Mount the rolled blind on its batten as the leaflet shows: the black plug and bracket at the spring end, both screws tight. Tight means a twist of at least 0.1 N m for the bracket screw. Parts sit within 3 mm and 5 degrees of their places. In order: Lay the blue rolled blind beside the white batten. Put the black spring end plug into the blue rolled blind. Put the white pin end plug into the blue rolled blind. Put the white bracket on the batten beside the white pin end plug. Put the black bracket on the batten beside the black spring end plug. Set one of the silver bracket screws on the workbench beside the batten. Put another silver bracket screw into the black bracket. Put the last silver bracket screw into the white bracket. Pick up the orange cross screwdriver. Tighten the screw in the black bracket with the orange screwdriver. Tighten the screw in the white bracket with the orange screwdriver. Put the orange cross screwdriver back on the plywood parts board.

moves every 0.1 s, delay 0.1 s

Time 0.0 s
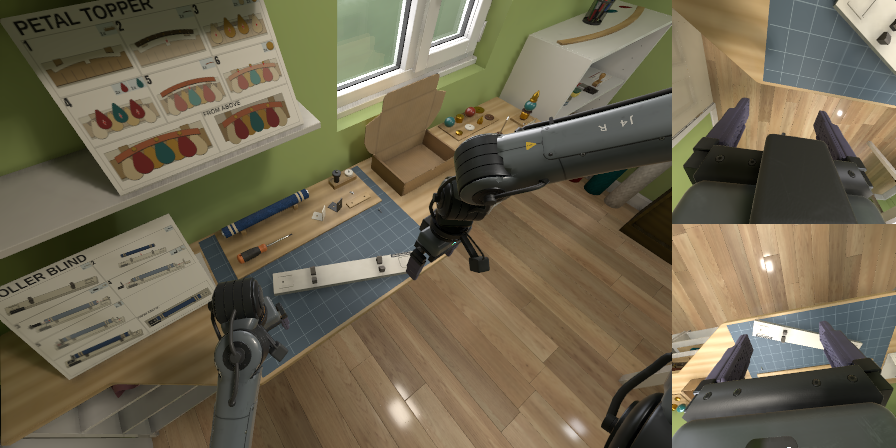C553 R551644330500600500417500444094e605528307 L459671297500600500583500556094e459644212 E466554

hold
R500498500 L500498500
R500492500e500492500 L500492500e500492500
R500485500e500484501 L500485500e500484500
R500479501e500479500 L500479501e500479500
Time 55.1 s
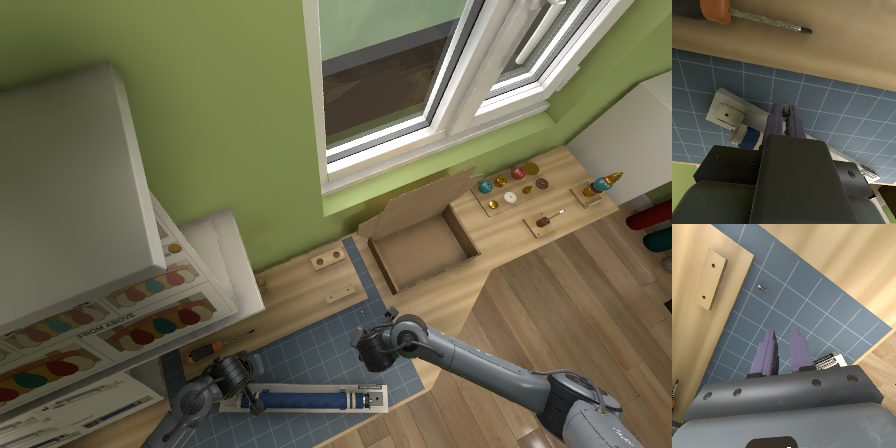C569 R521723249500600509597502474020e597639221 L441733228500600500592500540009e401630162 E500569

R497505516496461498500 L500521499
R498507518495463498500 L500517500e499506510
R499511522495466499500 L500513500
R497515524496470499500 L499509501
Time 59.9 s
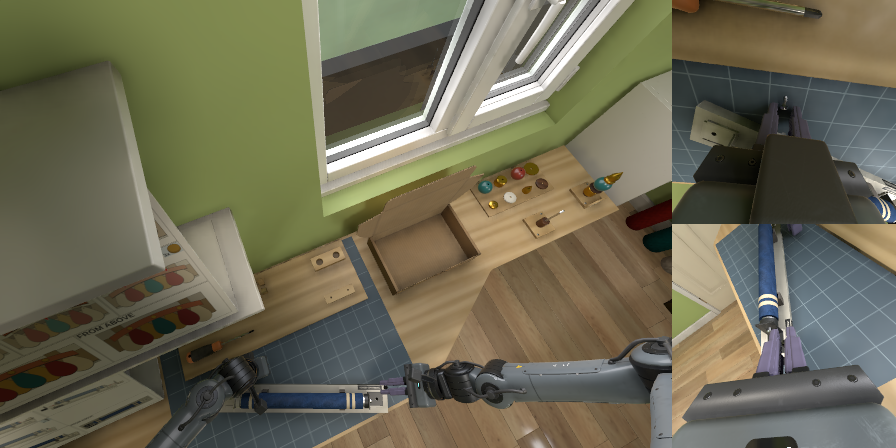C569 R530723212416551482490518598010e621617232 L441744226500600500594500534019e401633167 E500569

R496513480505502527500 L499503499
R491523491511510519500 L499502500
R491522495510512512500 L500502500
R494516498507510506500 L500502500500500500480
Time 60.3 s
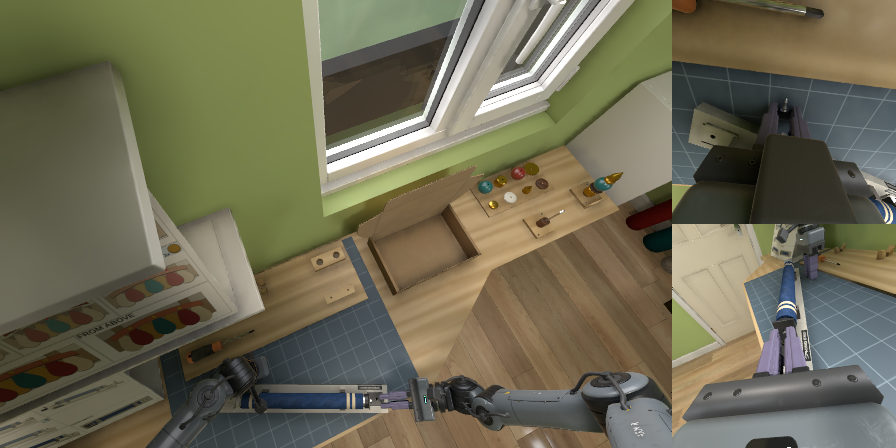C569 R528730206404525491493505600010e612630220 L441745226500600500594500534019e401634168 E500569

R498509501504506502500
hold
hold
R500500500500500500500
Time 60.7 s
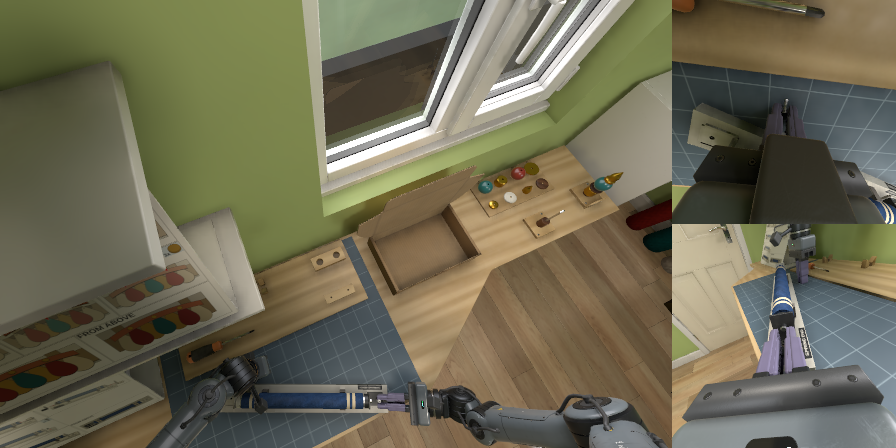C569 R527733206402522500500500600010e606636211 L441745226500600500594500534010e401634168 E500569

hold
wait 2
R499500500 L500492500
L500482500501499499500
R499501500 L499471499502498497500
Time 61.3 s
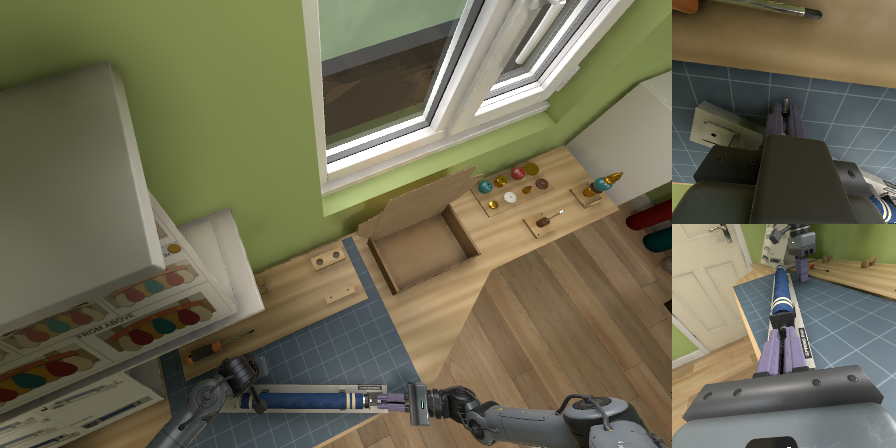C569 R527733206402522500500500600010e606636211 L441741226501600500594499535009e400632166 E500569

R499501500 L498464498504496493500e490480477
R498501500 L497471497509492484500e489473471
R498501500 L496482496513487475500
L495489494516485470500
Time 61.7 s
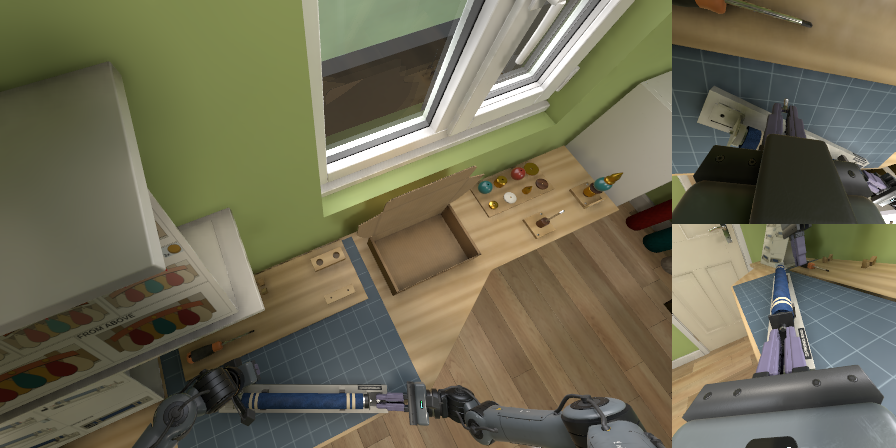C569 R526733206402521500500500600010e605636211 L440729225522596514586474544009e396621154 E500569

R500501500 L494493495517484469500
L492494495517483468500
R500501501 L491493494516482467500
R500501500 L488492493513482467500
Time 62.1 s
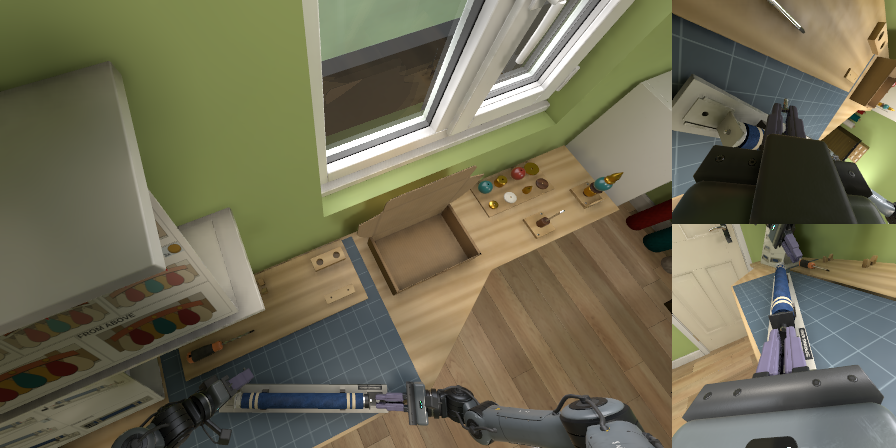C569 R526734206402522500500500600010e605637211 L437726222556570545549428550009e396615148 E500569

R500501500 L487492492509482466500
R500501500 L485492490503482466500
R500501501 L483493488497483466500
R500501500 L482494487489486467500
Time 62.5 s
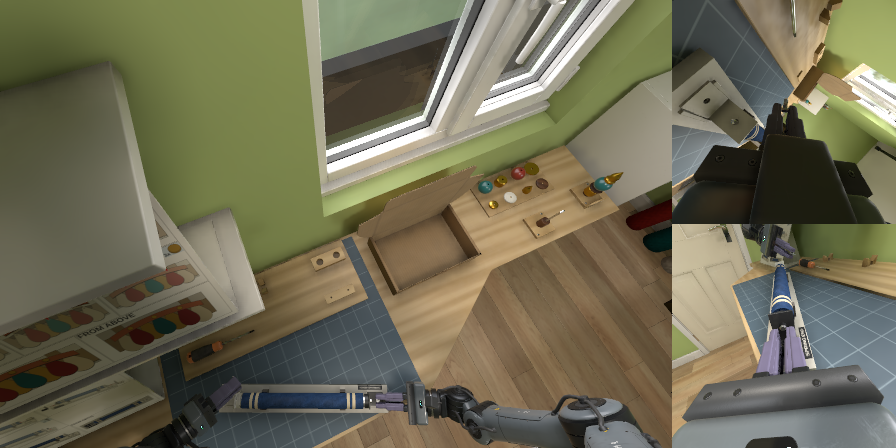C569 R526734206402522500500500600010e604637210 L430722217567534566493415552009e397622153 E500569

L482496486482489468500
R499501500 L483497486478493470500
L485499486475496471500
L488503487474498473500
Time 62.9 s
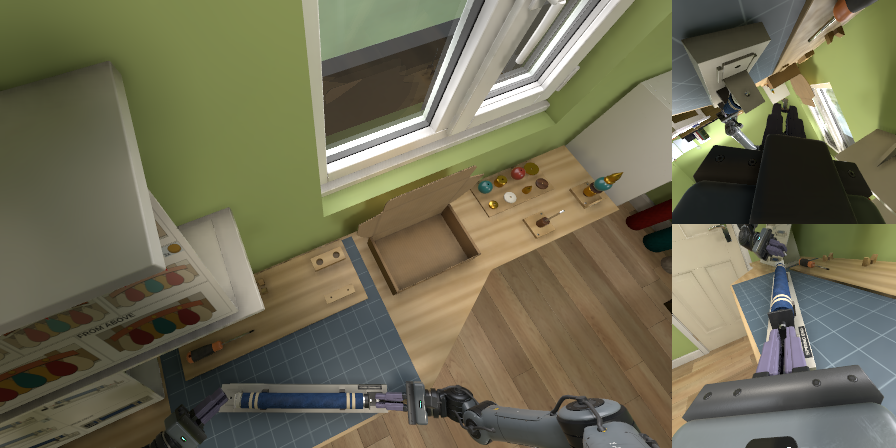C569 R526734206402522500500500600010e604637210 L424721212571524566455443569009e394625161 E500569

R500501500 L493508489475501476500
L500517493478504482500e495516546
L505525497482507487500e504518543
R501501500 L509524498487507492500e512517535
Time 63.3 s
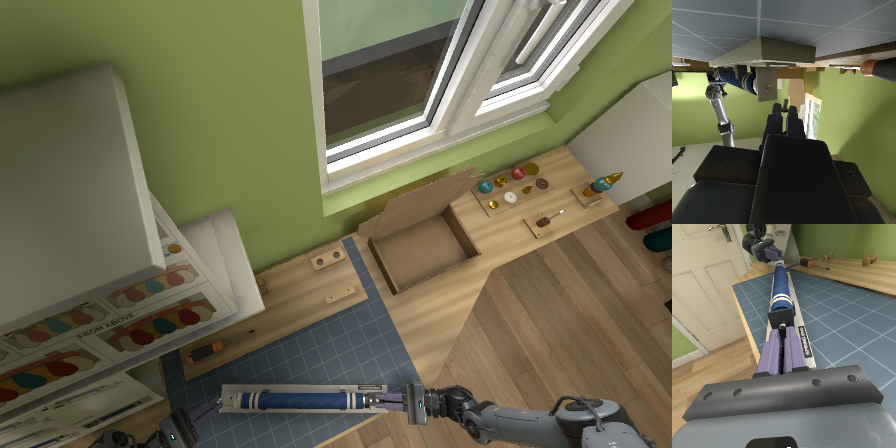C569 R526735206402522500500500600010e604638210 L421726208580521557445488582009e389631179 E500569

R501501500 L508518499492506496500e514514525
L505511499496503498500e510508513
hold
hold
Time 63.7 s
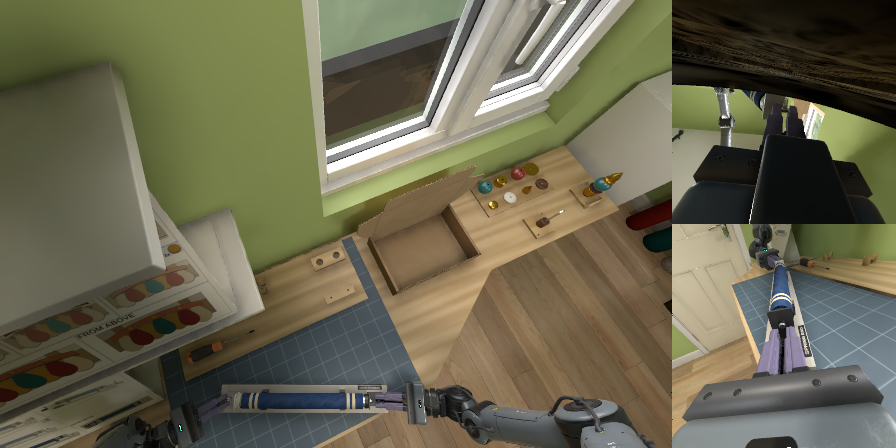C569 R526735206402522500500500600010e603638210 L424733207585521549450500587009e394637191 E500569

hold
R500501500 L502502500
R500502500 L502504500
R500502500 L502504500
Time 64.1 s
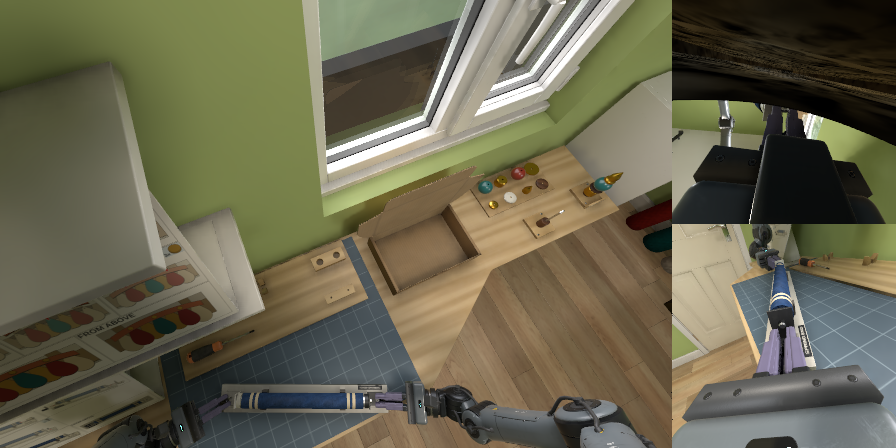C569 R526735206402522500500500600010e603638210 L424733207585521549450500587009e395638191 E500569

R500502500 L501504500
R500502500 L500504500
R501502500500501500510 L500503500
L500502500
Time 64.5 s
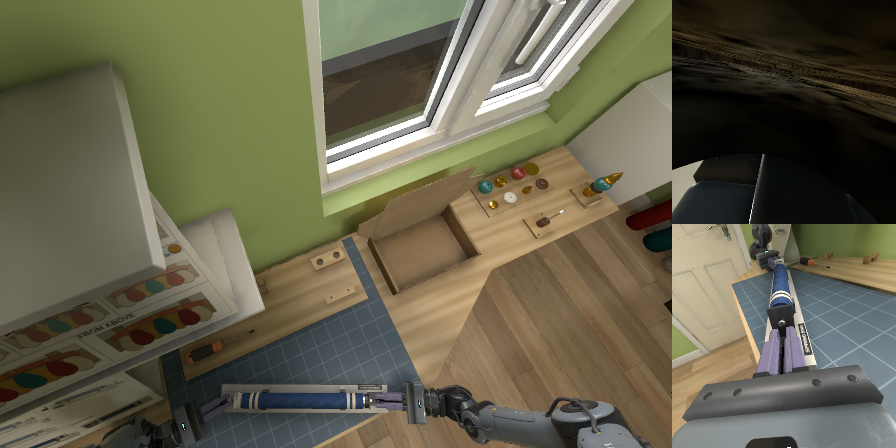C569 R526736206402522500500500600010e602639209 L425735207585521549450500587009e397639192 E500569

hold
hold
L500500500
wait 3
L500503500
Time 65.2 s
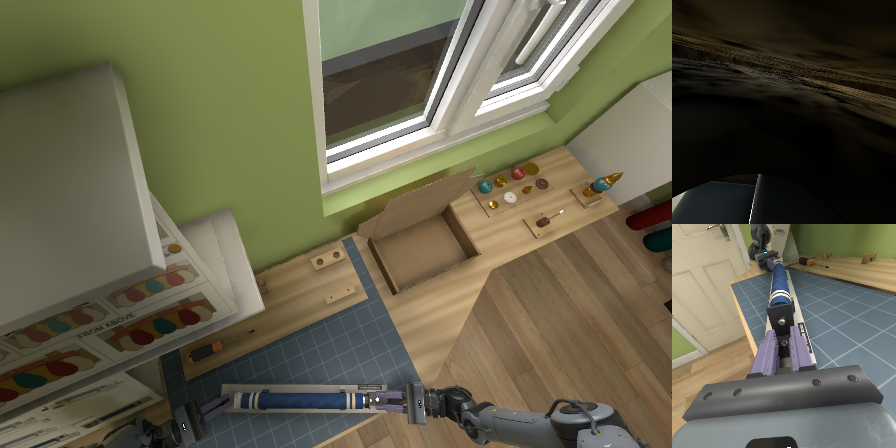C569 R526736206402522501501500600020e602639208 L425735207585521549450500587009e398640192 E500569

L500504500500500500510
L501503500
hold
hold
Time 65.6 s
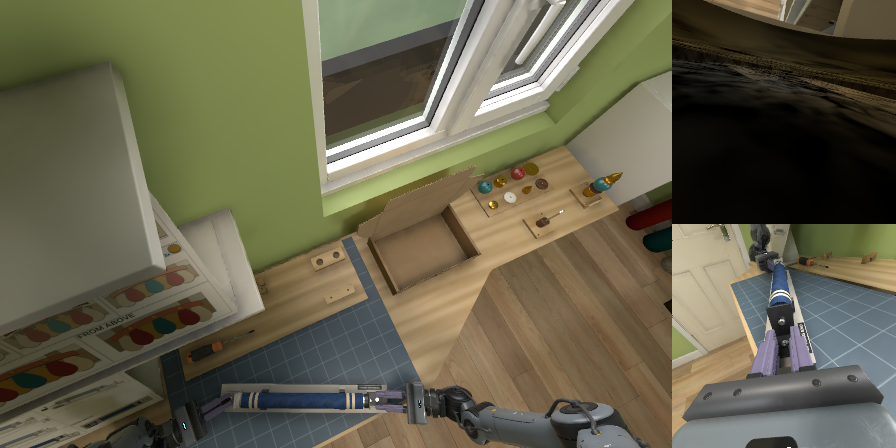C569 R526736206402522501501500600020e602639208 L425737207585521549450500587009e400641193 E500569

hold
hold
R504493500 L497497499
R509484500501500501500 L494493498501500501500
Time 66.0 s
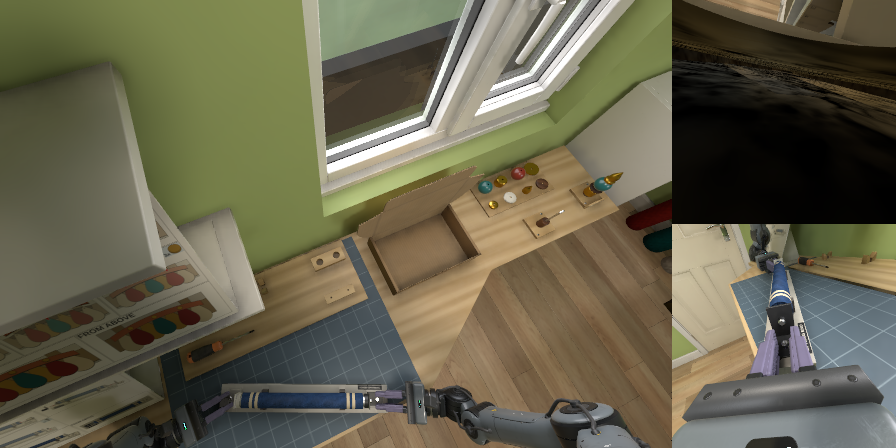C569 R526736206402521501501500600020e602639208 L425736207585521549450500587019e400641193 E500569

R513472501504504506500 L493488496502501503500
R512461500506508511500 L492484496502502504500
R509465500502512510500 L493483496503504507500
R507474505497515507500 L496484499505505509500e482484481
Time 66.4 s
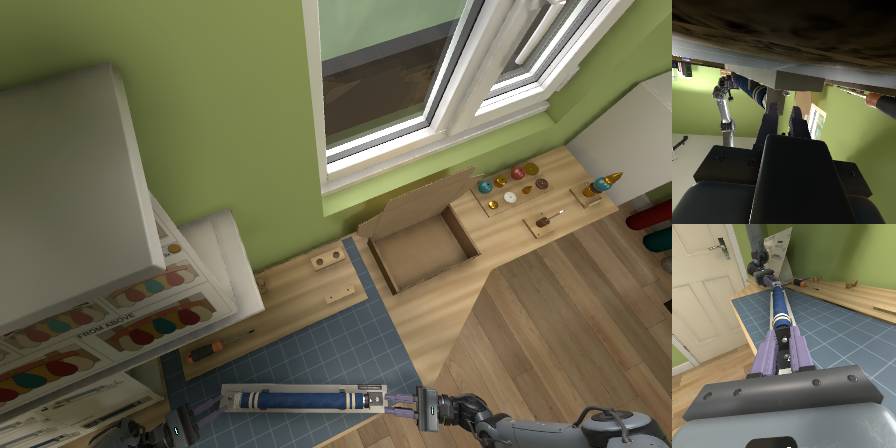C569 R531723206401512510509495599020e610633207 L421731206584525548452495588019e392636189 E500569

R506479507494517506500 L498484500506505509500e489485474
R507485509490518504500 L499484500506506509500e492479461
R508491510484520502500 L497484499507506511500e494475453
R508494512481522501500 L496484502507504512526e499474453
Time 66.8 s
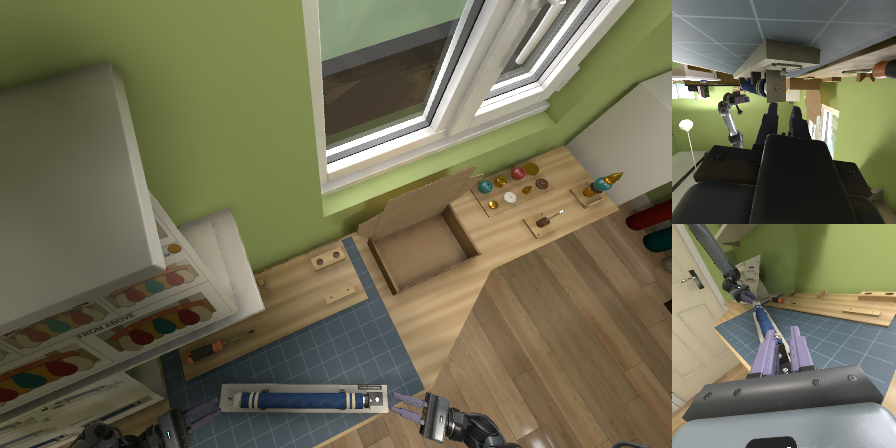C569 R535714211408509537538513592020e616628192 L420723205583535542463478590019e386625171 E500569

R509497514478524500500 L497482507507497511500
R510499515474526500500 L497480511507490509500
R512500515472528500500 L496485513504482504500
R512500514472528500500 L496492516501477497500
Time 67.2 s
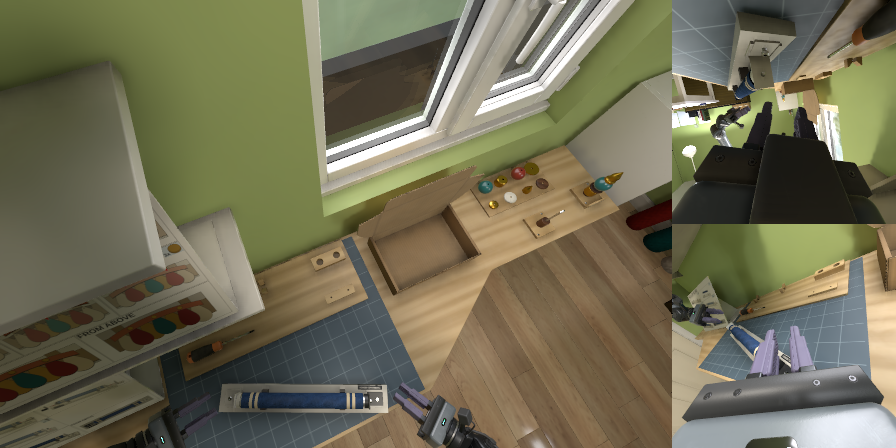C569 R538713216424525560565539565020e618624184 L419716209574542552459466585041e390617155 E500569

R512500514472528500500 L498497516500475492500
R512500514473529501500 L499500515499474490500
R512500511475530503500 L499501513498474490500
R512499510476530505500 L498501515498475491500
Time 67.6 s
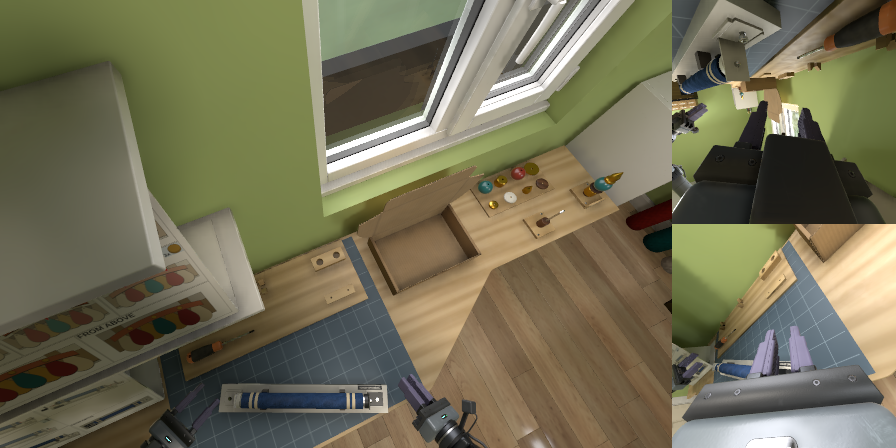C569 R544713223457556571581558504020e622617176 L418715216551535579424476560045e411620144 E500569

R511499510477531507500 L498503517495476493500
R511499511478532508500 L499505519491478496500
R510498510480533509500 L500508518485485502500
R510498509482533510500e496503497 L501509518481495508500e540500498
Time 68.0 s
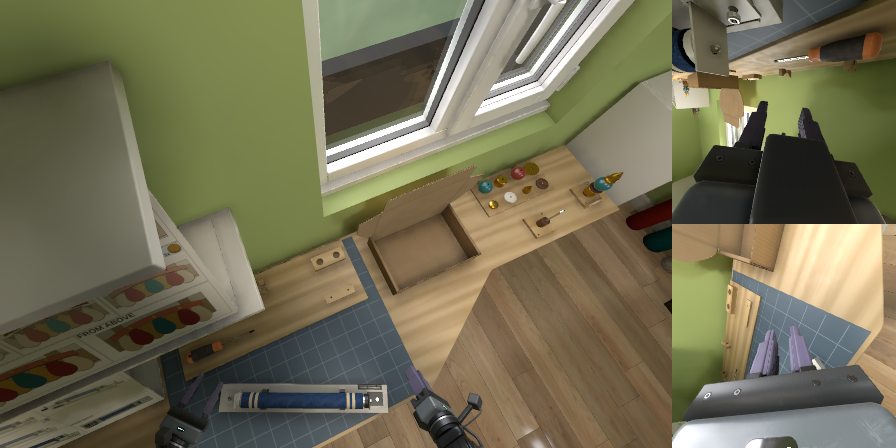C569 R549713227479573565565560453020e622616174 L417717223529541586408486537045e428622141 E500569

R509498509484534511500 L501508514480504511500e522500500
R509497510486534511500 L502507510480511512500e508502502
R507498507487535511500 L501506506481515512500e501505504
R508498508489535512500 L502505505483516512500
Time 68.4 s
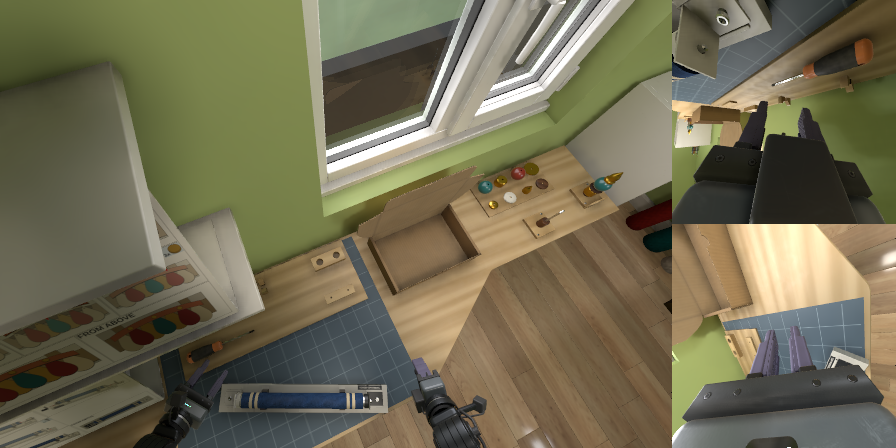C569 R553712231498587550513550414020e619618172 L418720228526572564417484553045e438624141 E500569

R508497508491536512500 L502505506483517512500
R508497508492537512500 L502505506483517511500
R506497508493537512500 L500505506484517511500
R506497508493536512500 L500506506484517511500
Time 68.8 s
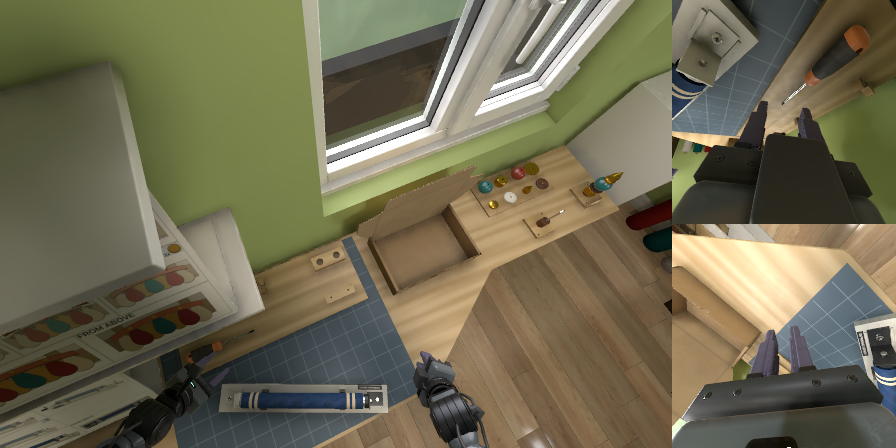C569 R556710234505592539462538415020e617619170 L418722231526588540434486573045e432625143 E500569

R506497507493536512500 L500506507484516510500
R505497508494537511500 L500506510486514509500
R504496508494537512500e466506467 L499507514488512508500
R504496507494535512500e445510456 L498509517490509507500e494519531
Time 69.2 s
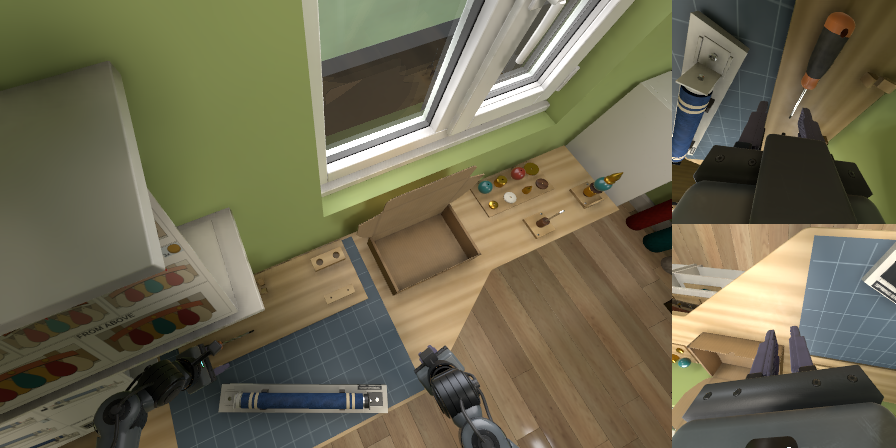C569 R559709239506597524413517453020e607621160 L418725236517598512456497590045e420633155 E500569

R505497505494532510500e428513460 L498509519495505504500e506518527
R505497506495529509500 L500508518498502501500e507513521
R503498504496522507500 L500507514
R501499502498514504500 L499505510
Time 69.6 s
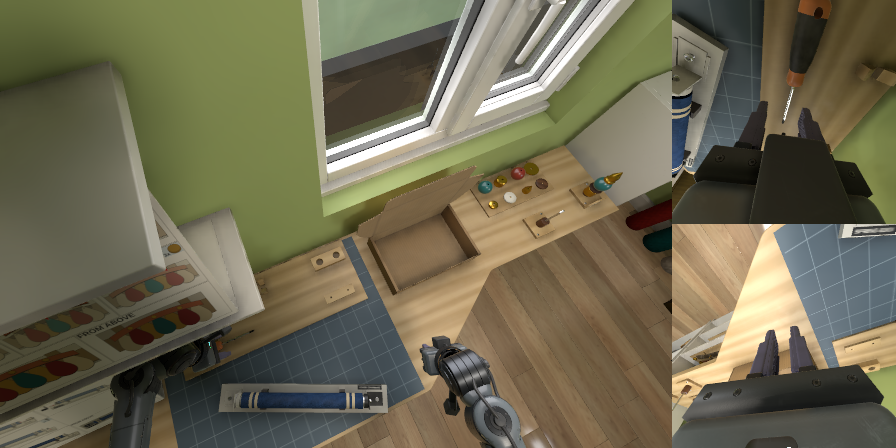C569 R561708241501599516400503491020e581626148 L418729243514599506460500592045e421639164 E500569

R502499502499507502500
L501501501
hold
hold
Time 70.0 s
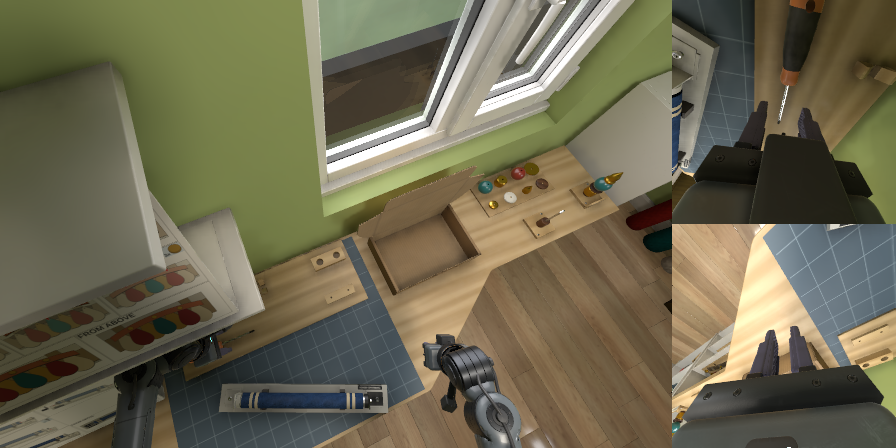C569 R561708241500599514400500500020e568629147 L417730245514599506460500592045e421640166 E500569

L501505501
L500511501
L500515501
L500517500
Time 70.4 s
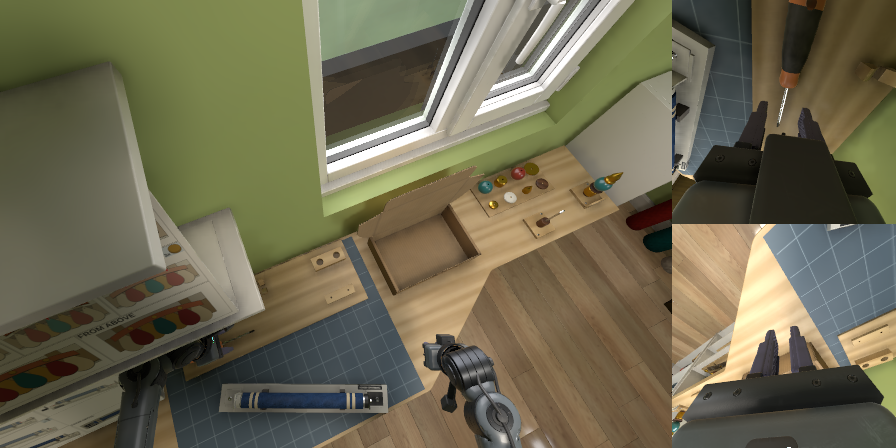C569 R561708241500599514400500500020e568628147 L418734245514599506460500592045e420640167 E500569

L500517499
L499515500
L499512500
L500510501
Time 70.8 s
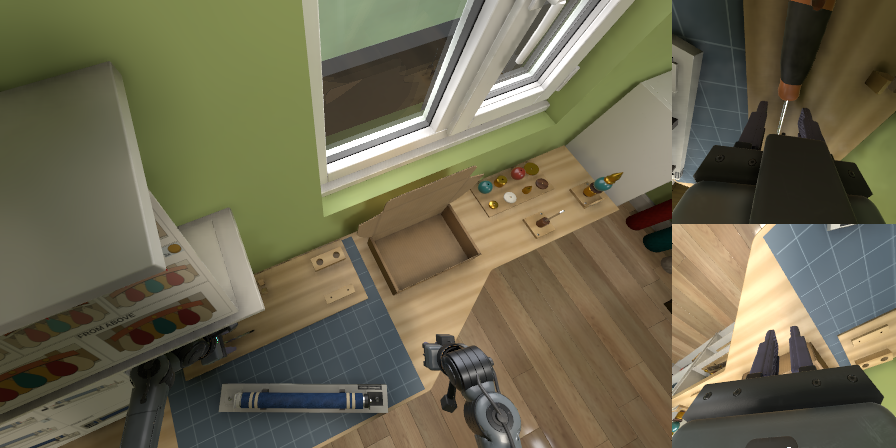C569 R561707241500599514400500500020e568628147 L417741245514599506460500592045e419641169 E500569

hold
hold
L500500499
L500500499500501500460
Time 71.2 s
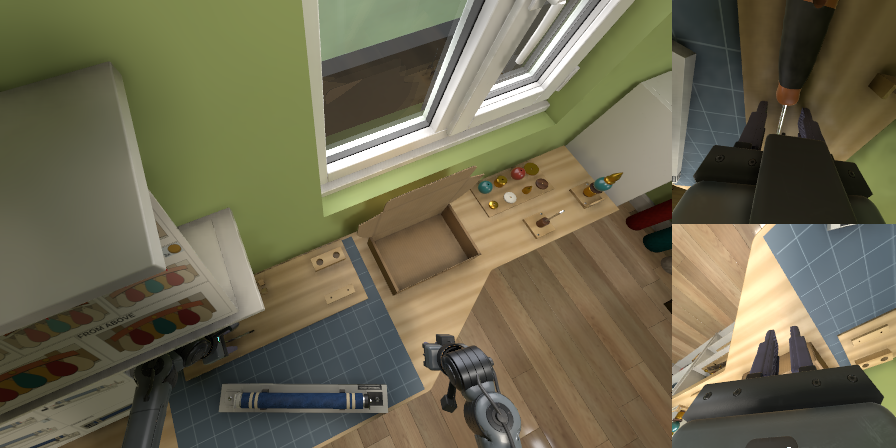C569 R561708241500599514400500500020e568629147 L418742245514599506460500592045e419641170 E500569

L500500500500501500460
L500500500500500500460
hold
hold
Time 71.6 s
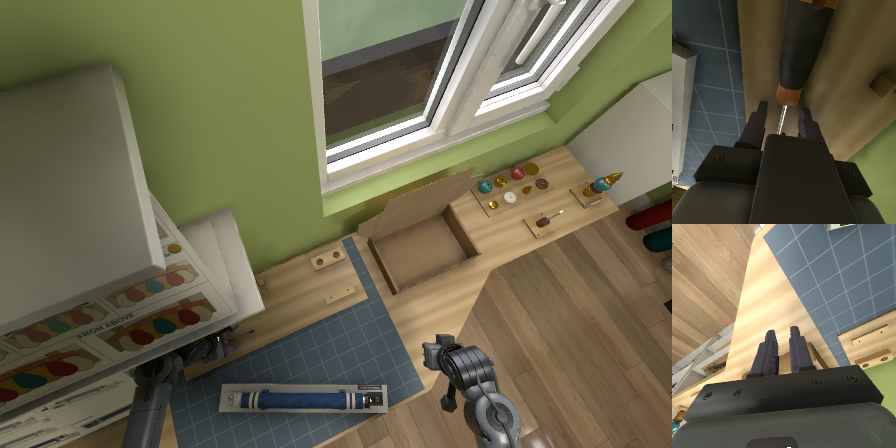C569 R561708241500599514400500500020e568629147 L418742245514599506461500592036e419641170 E500569

L500500500500500500464
hold
hold
hold
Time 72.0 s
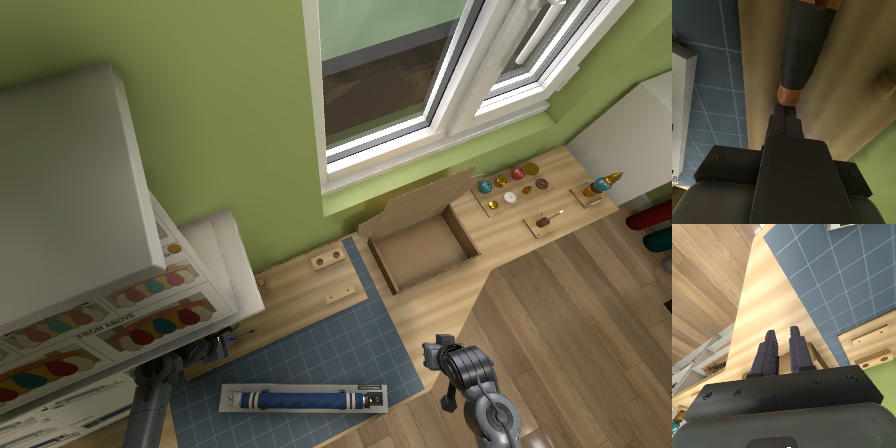C569 R561708241500599514400500500020e568629147 L418742245514599506461500592005e419641170 E500569

hold
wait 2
L500493499
L501483498
L503471496e504495487
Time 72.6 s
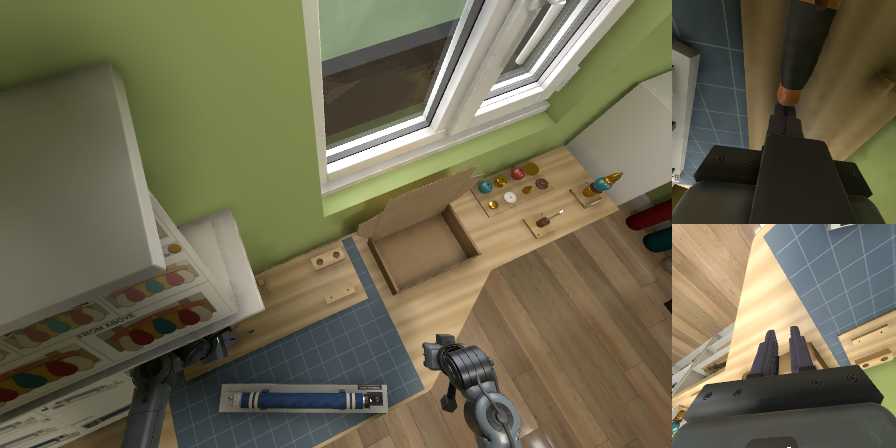C569 R561708241500599514400500500020e568628147 L418739244514599506461500592005e420641168 E500569

L505462494502502500500
L513460494508508504500
L524464495514515507500
L531476497517518508500e491468458
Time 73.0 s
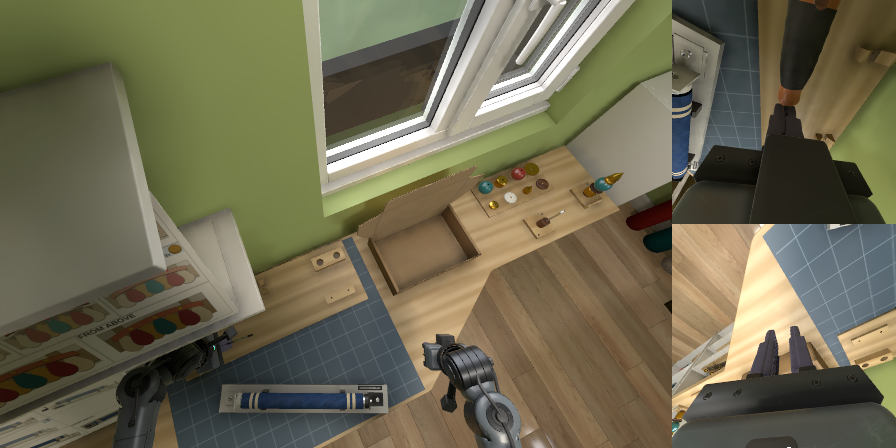C569 R561708241500599514400500500020e568629147 L424722242510598516473487595005e420633154 E500569

L531486500519519508500e489470467
L533490501520520509500
L536491501523523511500
L539492500525525513500
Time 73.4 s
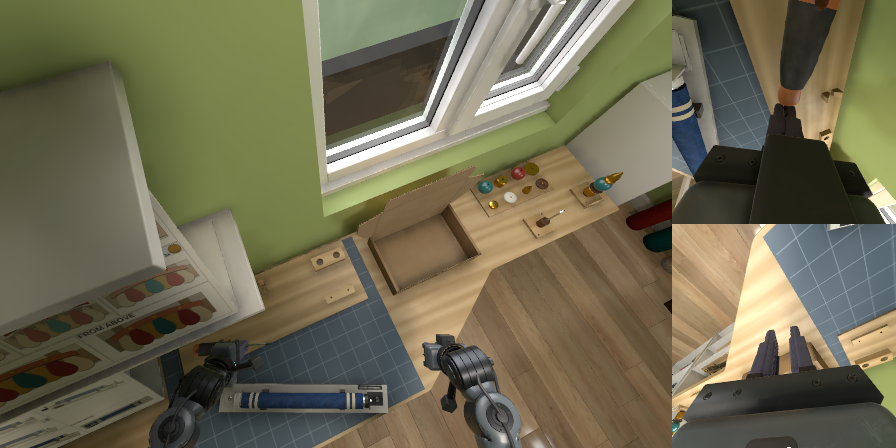C569 R561707241500599514400500500020e568629147 L439717242506590543506457590005e416622143 E500569

L541492500525526514500
L543491500525526514500
L545491499525526513500
L546491498524526514500
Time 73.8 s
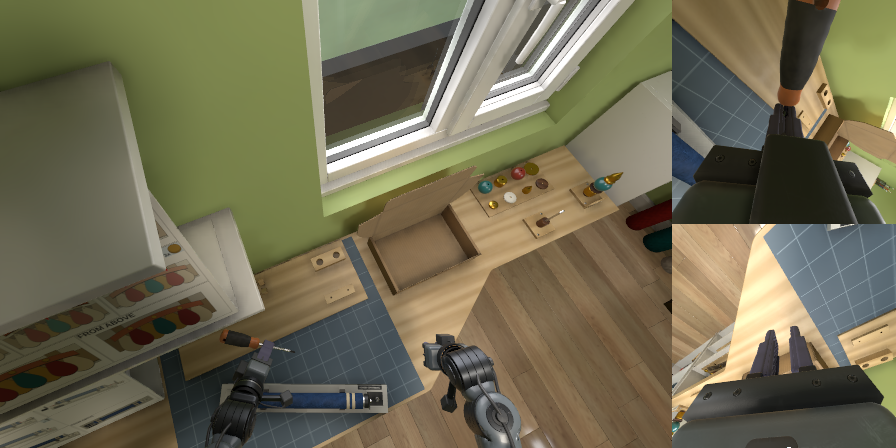C569 R561707241500599514400500500020e568629147 L455714242511573567544436563005e417620141 E500569

L547491498524525515500
L549490498523525515500
L550490497523525516500
L551490496523525516500
